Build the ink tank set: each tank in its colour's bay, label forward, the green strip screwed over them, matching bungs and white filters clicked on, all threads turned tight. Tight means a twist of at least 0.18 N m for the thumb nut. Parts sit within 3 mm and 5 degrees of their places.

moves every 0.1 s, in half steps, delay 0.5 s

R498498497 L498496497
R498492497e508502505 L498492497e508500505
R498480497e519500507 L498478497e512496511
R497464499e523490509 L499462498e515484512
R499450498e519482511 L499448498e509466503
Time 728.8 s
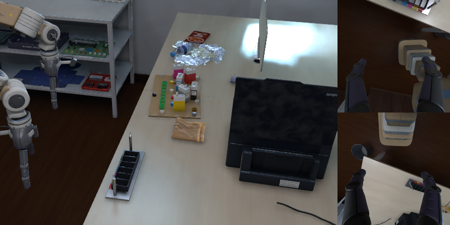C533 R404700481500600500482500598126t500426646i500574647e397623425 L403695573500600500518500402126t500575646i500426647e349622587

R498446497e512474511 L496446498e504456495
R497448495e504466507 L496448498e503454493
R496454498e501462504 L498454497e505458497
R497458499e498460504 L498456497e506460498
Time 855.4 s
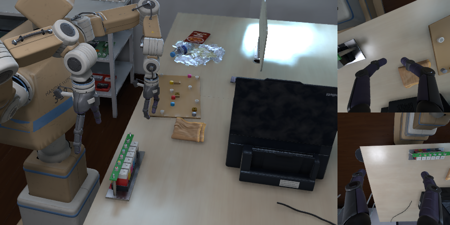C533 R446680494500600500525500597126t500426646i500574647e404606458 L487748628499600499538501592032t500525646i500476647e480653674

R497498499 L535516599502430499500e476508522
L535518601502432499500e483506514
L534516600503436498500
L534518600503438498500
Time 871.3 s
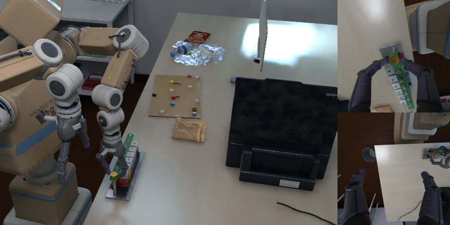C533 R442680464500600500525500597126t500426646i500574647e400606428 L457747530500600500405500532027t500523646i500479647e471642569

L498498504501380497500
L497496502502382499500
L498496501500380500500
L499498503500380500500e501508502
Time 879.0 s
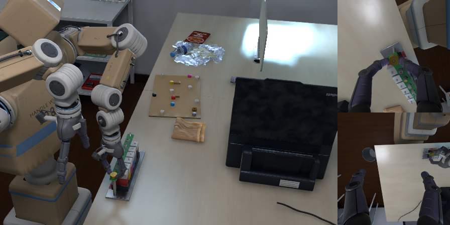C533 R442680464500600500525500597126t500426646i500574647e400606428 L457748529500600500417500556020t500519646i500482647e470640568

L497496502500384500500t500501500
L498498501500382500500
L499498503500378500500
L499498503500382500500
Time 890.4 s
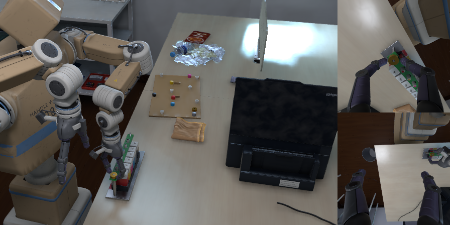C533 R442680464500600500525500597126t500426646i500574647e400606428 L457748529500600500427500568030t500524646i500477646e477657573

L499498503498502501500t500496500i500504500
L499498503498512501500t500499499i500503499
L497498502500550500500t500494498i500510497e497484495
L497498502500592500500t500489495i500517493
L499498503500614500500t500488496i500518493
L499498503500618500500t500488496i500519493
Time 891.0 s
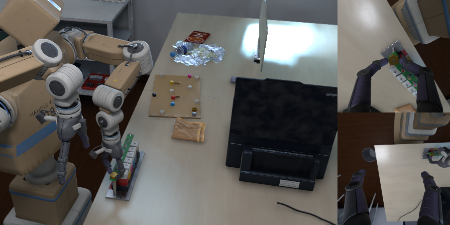C533 R442680464500600500525500597126t500426646i500574647e400606428 L457748529500600500428500569023t500520646i500480646e477657573

L498498504499618498500t500488496e494476494
L498498504499620498500
L498498504500620500500
L498498504500618500500e490476492
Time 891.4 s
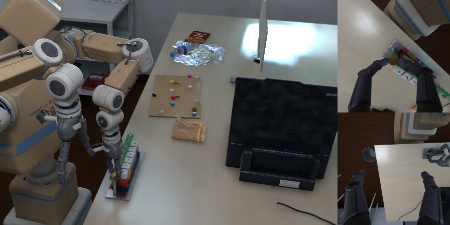C533 R442680464500600500525500597126t500426646i500574647e400606428 L457748529500600500456500590020t500518645i500482646e476654573

L498498504500618500500
L498498504500618500500
L498498504500620500500
L498498504500620500500e494490494
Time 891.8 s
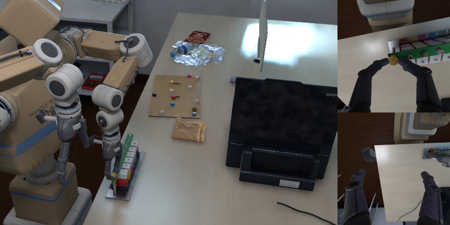C533 R442680464500600500525500597126t500426646i500574647e400606428 L457748529500600499541500591019t500517645i500482646e475650572

L499498506501618497500e499498498
L499498506499618498500
L501498504500620500500e499500498
L501498504500620500500e500502500
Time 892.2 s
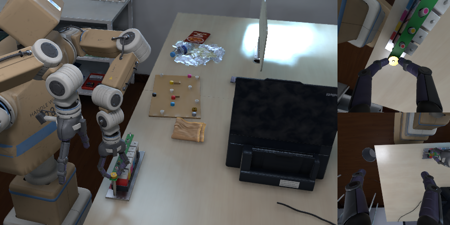C533 R442680464500600500525500597126t500426646i500574647e400606428 L457748529500600499596501529019t500518645i500482646e473645570

L501498504499618498500e504510502
L501498504499618498500
L501498504500616500500e499502498
L501498504502620499500
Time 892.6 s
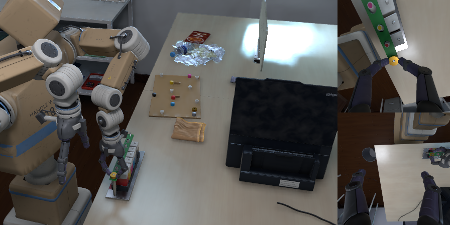C533 R442680464500600500525500597126t500426646i500574647e400606428 L457748529500600499583500445019t500518646i500482646e472643569

L499498503499618498500e503508501
L499498503499618498500
L499500503500620500500e503506501
L499498503500618500500e500502500
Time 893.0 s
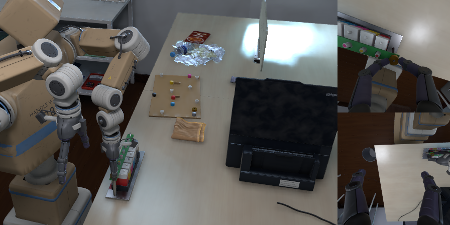C533 R442680464500600500525500597126t500426646i500574647e400606428 L457748529499600499512500401019t500518646i500483646e472643569

L499498503500618500500e501502502
L499498503499620498500
L499498503499618498500
L499498503500610500500
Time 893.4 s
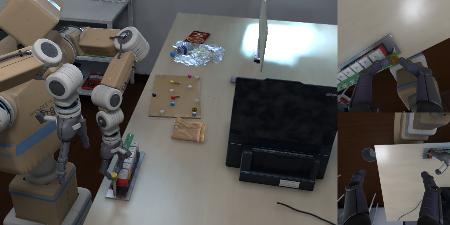C533 R442680464500600500525500597126t500426646i500574647e400606428 L457748529500600500431500428019t500518646i500483646e472643569

L499498503500574500500
hold
hold
hold
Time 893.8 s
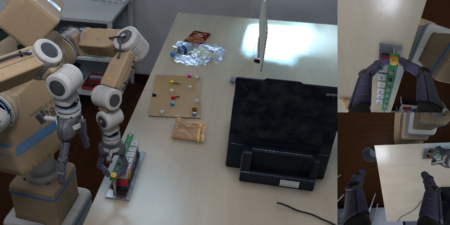C533 R442680464500600500525500597126t500426646i500574647e400606428 L457748529500600500400500506019t500518646i500483646e471642569

L498498504500500500500
hold
hold
L498498501500498500500t500494498i500509497
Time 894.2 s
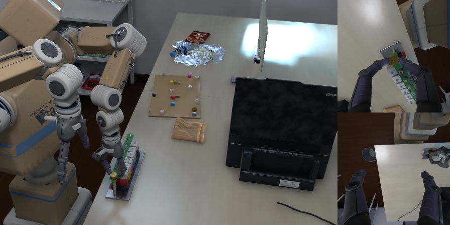C533 R442680464500600500525500597126t500426646i500574647e400606428 L457748529500600500417500556019t500518646i500483646e470639567

Lt500501500i500501500
L499498503500498500500t500502500i500498500
L499498503500490500500t500504500i500496500
L498494504500454500500
L497490502500416500500
L498490501500396500500t500501500i500498500
L498494501500394500500t500501500
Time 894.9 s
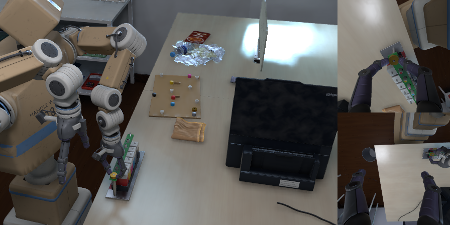C533 R442680464500600500525500597126t500426646i500574647e400606428 L457748529500600500416500555020t500519646i500482646e469639567

L498498501500392500500
L499498503500392500500i500499500
L499498503499392498500
L499498503499394498500
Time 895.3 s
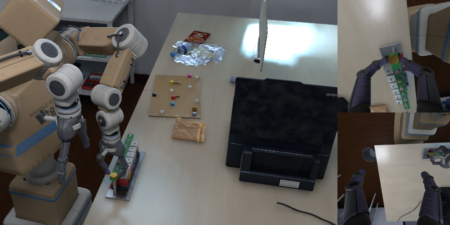C533 R442680464500600500525500597126t500426646i500574647e400606428 L457747529500600500403500525028t500523646i500478647e471641568

L497498502500394500500
L499498503500392500500
L499498503500394500500
L497498502500394500500
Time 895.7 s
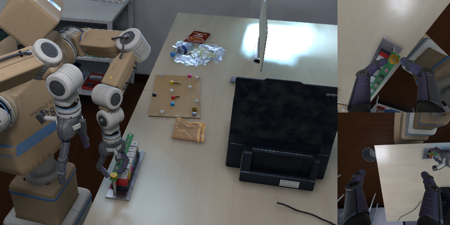C533 R442680464500600500525500597126t500426646i500574647e400606428 L457747529499600500414500450030t500524646i500477647e474646571

L497498502500392500500
L499500503500394500500e500500500
L499504503500394500500
L498506501500398500500
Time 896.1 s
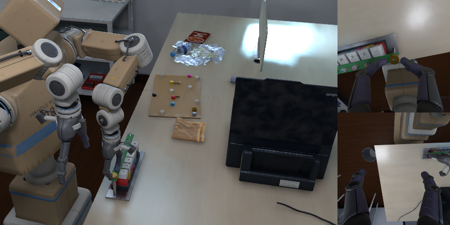C533 R442680464500600500525500597126t500426646i500574647e400606428 L457747529500600500475500403030t500524646i500477647e476651572

L498504501500436500500
hold
L498498504
hold
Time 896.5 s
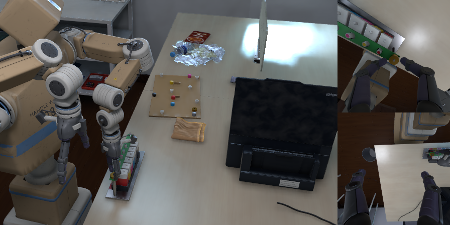C533 R442680464500600500525500597126t500426646i500574647e400606428 L457747529500600499550500413030t500524646i500477647e477654573

L499498503500500500500
hold
hold
hold
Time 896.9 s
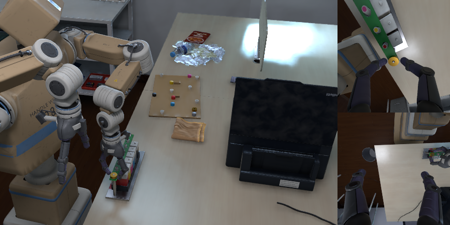C533 R442680464500600500525500597126t500426646i500574647e400606428 L457748529500600500585500447030t500524646i500477647e477656573

L497496502500502500500t500495500i500505500
L498496501
L499498503500504500500t500495500i500505500
Lt500495500i500505500
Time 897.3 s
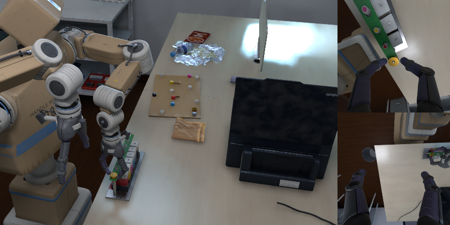C533 R442680464500600500525500597126t500426646i500574647e400606428 L457748529500600500585500447030t500524646i500477647e477656573

L499498503500504500500t500494498i500510497
L498498501500510500500t500480491i500530486
L498498501500538500500t500468481i500546469e497486495
L499500503500568500500t500465478i500549463
L498498504499586498500t500465478i500550463
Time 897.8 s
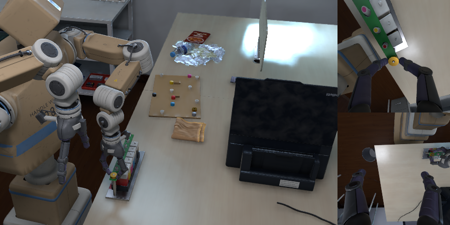C533 R442680464500600500525500597126t500426646i500574647e400606428 L457748529500600500584500445023t500519646i500480647e477656573

L498498504499582498500
L498498504500552500500i500549464
L498498504
hold
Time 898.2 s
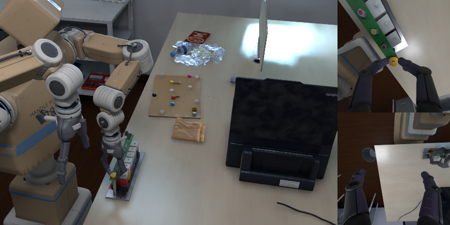C533 R442680464500600500525500597126t500426646i500574647e400606428 L457748529500600500576500435018t500517645i500482646e476655573

L498498504500500500500
hold
hold
hold
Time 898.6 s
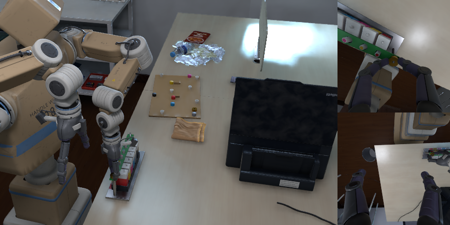C533 R442680464500600500525500597126t500426646i500574647e400606428 L457748529500600500532500405017t500516645i500483646e475652572

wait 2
L498498504500526500500
L498500504500554500500
L498500504500566500500
L499500506500562500500
L499500506500540500500
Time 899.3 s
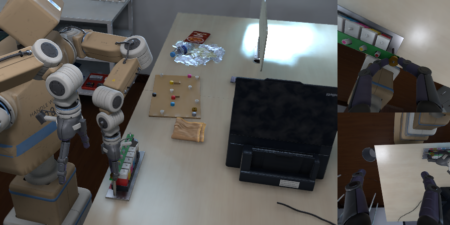C533 R442680464500600500525500597126t500426646i500574647e400606428 L457748529500600500531500405017t500516645i500483646e475652572

hold
hold
hold
hold
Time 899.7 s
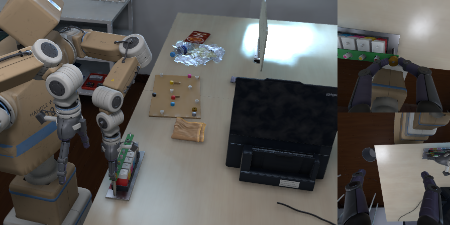C533 R442680464500600500525500597126t500426646i500574647e400606428 L457748529500600500495500400017t500516645i500483646e475650571

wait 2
L499500506500540500500
L499500506500582500500
L499500506500598500500
L499500506500596500500e489476490
L499500506500562500500
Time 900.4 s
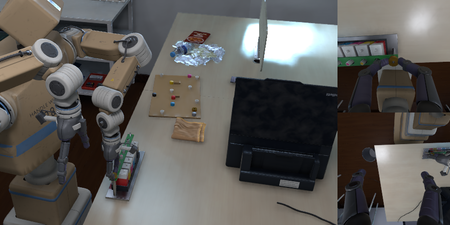C533 R442680464500600500525500597126t500426646i500574647e400606428 L457749529500600500483500402017t500516645i500483646e474649571

L500500507500524500500
hold
hold
hold
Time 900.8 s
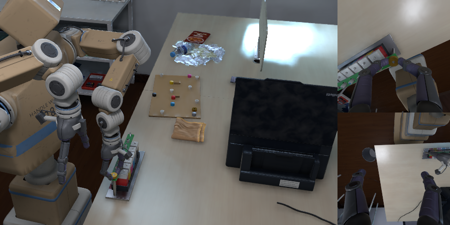C533 R442680464500600500525500597126t500426646i500574647e400606428 L457749529500600500434500425017t500516645i500483646e473647570

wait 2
L501496504500498500500t500481491i500529486
L501494504t500499500i500501500
L501496504500498500500t500502500i500498500
L499496506500492500500t500503500i500496500
L498492504500462500500t500502499
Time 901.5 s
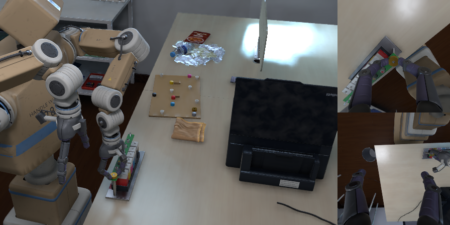C533 R442680464500600500525500597126t500426646i500574647e400606428 L457749529500600500421500438017t500517645i500483646e472644569

L499490503500432500500
L498496501500418500500
L498504501500422500500i500499500
L497504502500450500500i500499500
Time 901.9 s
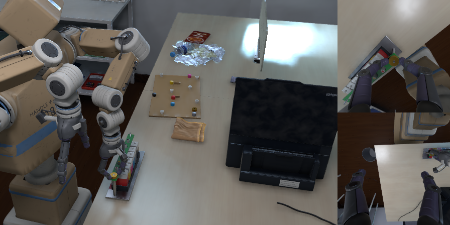C533 R442680464500600500525500597126t500426646i500574647e400606428 L457748529499600500423499437022t500520646i500481646e472644569

Lt500501500
L498498501500498500500t500501501i500499500
hold
Lt500501501
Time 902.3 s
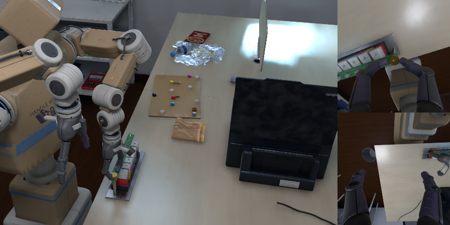C533 R442680464500600500525500597126t500426646i500574647e400606428 L457748529499600500461500408026t500521645i500479646e474646571

hold
Lt500501500
Li500499500
hold
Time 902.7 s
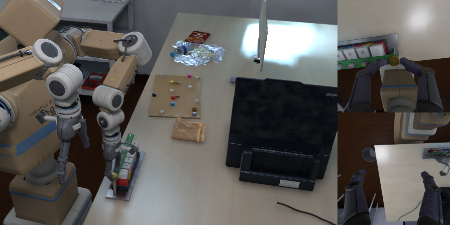C533 R442680464500600500525500597126t500426646i500574647e400606428 L457748529499600500475500403028t500522645i500478646e474648571

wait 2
L498498504t500495500i500504500
L498496504500502500500
L498496504500504500500i500504500
Lt500501500i500504500
L499498503499504498500t500501500i500504500
Li500504500
L498500501500504500500t500498500i500501500
Lt500484494i500521491
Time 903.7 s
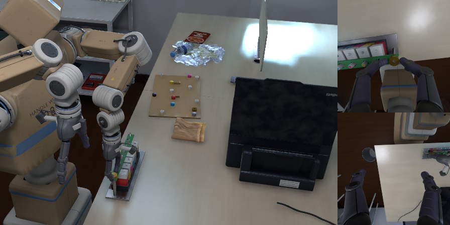C533 R442680464500600500525500597126t500426646i500574647e400606428 L457748529499600500474500403025t500521646i500479646e474648571

L497500502500502500500t500471486i500538477
Lt500463478i500549463
Lt500465479i500548464
Lt500465479
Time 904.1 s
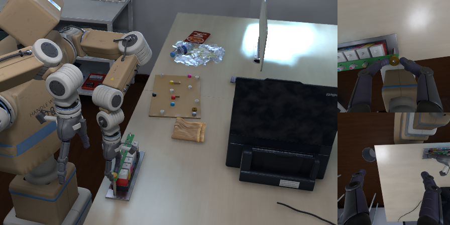C533 R442680464500600500525500597126t500426646i500574647e400606428 L457748529500600500472500404023t500522646i500482647e474648571

hold
hold
hold
hold
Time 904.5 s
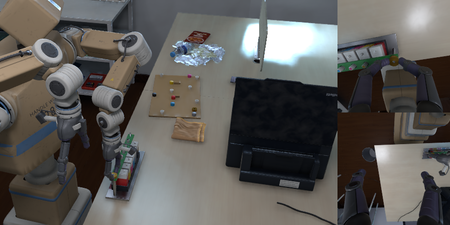C533 R442680464500600500525500597126t500426646i500574647e400606428 L457749529500600500470500404017t500518645i500484645e474648571

L499498503500538500500
L499498503500574500500
L498498504500586500500
L496498505500584500500
L495498508500556500500i500545467
Lt500473483i500531477
L499498506500504500500
Lt500504504i500491508
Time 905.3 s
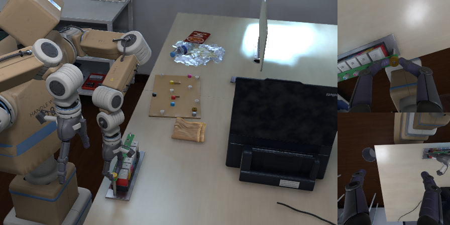C533 R442680464500600500525500597126t500426646i500574647e400606428 L457749529500600500447500415016t500518645i500485645e474647570

Lt500504504i500492507
L498500504t500503503i500494506
L498498501t500500502i500499503
Lt500498501i500502501
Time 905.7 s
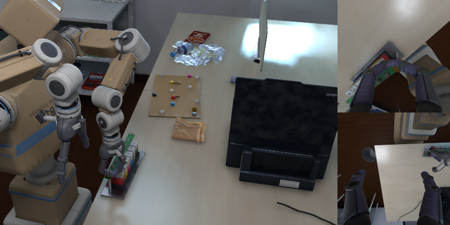C533 R442680464500600500525500597126t500426646i500574647e400606428 L457749529500600500418500442000t500509642i500500638e473645569

Li500504500
Lt500496500i500503500
Lt500496500
Lt500491496i500515493
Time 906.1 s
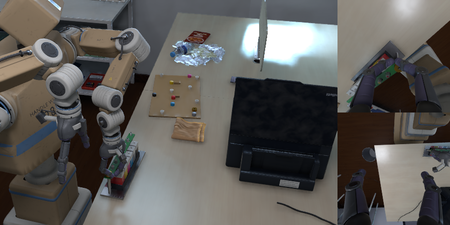C533 R442680464500600500525500597126t500426646i500574647e400606428 L457748529500600500418500443001t500510645i500493645e473645569

Lt500497498i500507497
Lt500497498
Lt500497499
Lt500497499
hold
Li500505498
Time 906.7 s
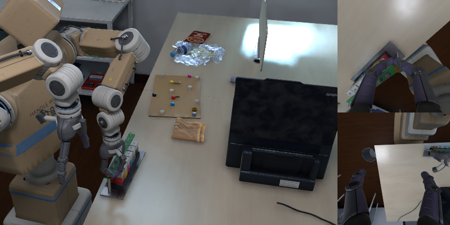C533 R442680464500600500525500597126t500426646i500574647e400606428 L457748529500600500418500442000t500507646i500495647e473645569

hold
L499490503t500500499i500501498
L501482502t500508500i500491500
L499478503500486500500t500516500i500482500
L497476502500466500500t500516500i500481500
L492478505500438500500t500510500
L483482511500412500500
L478490514500398500500i500498500
L477494512500394500500
